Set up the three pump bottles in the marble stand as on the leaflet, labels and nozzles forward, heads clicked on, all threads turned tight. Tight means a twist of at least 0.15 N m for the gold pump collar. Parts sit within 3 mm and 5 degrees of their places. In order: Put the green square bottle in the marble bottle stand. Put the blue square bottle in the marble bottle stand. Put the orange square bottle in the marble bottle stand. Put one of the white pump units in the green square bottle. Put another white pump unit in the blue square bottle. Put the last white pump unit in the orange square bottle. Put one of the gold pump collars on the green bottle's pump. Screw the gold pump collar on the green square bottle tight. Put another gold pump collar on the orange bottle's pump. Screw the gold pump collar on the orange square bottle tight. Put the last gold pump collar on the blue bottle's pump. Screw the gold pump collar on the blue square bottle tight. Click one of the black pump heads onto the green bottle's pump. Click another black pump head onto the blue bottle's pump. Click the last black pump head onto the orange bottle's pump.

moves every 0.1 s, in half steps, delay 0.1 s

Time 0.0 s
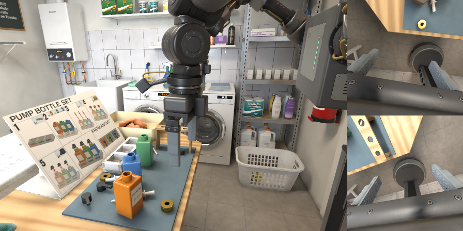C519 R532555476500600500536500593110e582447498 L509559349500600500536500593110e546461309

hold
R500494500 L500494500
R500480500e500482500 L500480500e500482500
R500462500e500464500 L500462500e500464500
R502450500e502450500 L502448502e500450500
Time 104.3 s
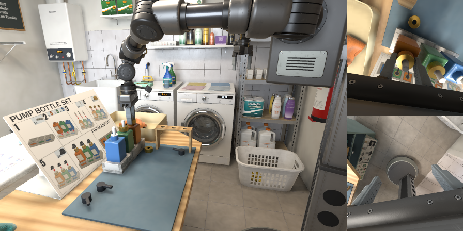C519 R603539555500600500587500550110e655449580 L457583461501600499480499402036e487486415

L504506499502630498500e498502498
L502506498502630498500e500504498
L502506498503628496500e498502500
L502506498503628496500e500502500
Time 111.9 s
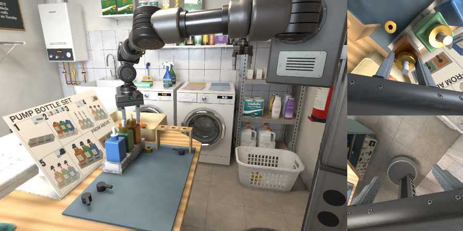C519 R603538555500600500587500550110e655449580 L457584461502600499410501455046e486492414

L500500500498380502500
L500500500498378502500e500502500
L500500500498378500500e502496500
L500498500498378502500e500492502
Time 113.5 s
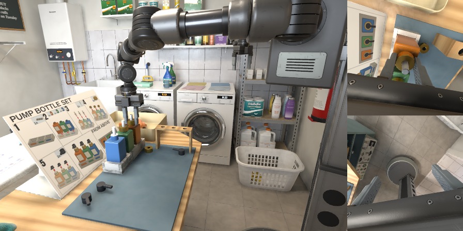C519 R603538555500600500587500550110e655449579 L457585460502600499597498478036e486493413

L502500500502592500500
L502500500502614500500
L502500500502626498500
L502500500502628498500
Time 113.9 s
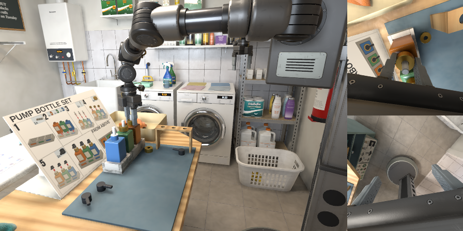C519 R603539555500600500587500550110e655449579 L457585460501600499564499423036e486490414

L502500500502628498500
L500500498502628498500e499490504
L500500500502630498500e501496504
L500500500502628498500e500498502
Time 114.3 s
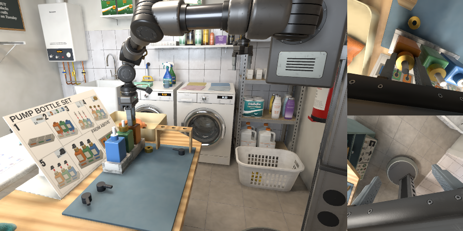C519 R603538555500600500587500550110e655449580 L457585460502600499481499402036e487486415

L500500500502628498500e500502502
L502500500502630498500e498504498
L500500500504630499500e497502494
L502500500504628499500e499500494
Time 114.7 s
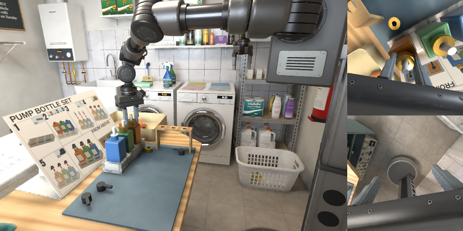C519 R603539555500600500586500550110e654448580 L457585460501600498412500452036e487487416

L502500500503610496500
L502500500503584496500e498500500
L504500501503554496500
L504500501500534498500e498508498
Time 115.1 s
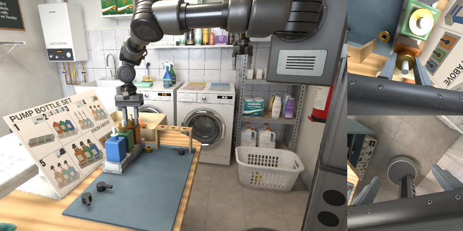C519 R603539555501600500587500550110e654448580 L457585460501600499402501519036e487486416

L502500500500524498500
L502500498500520498500
L502500498500520498500
L502500498500520498500
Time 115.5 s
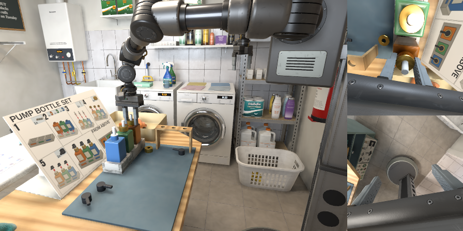C519 R603538555500600500587500550110e655449580 L457585461501600499407501536036e487487415

L502500500500520498500
L502500498500520498500
L502498500501520496500e500510500
L502498498501520496500
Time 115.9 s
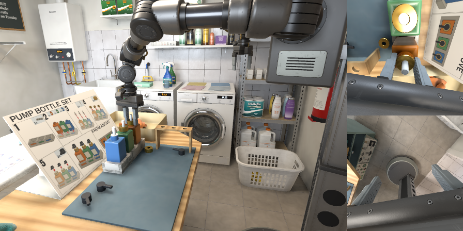C519 R603539555500600500587500550110e655449580 L457585461500600499413501548036e487486415

L502500498498520498500
L504500499498520500500
L504500501500520498500
L504498501500520498500
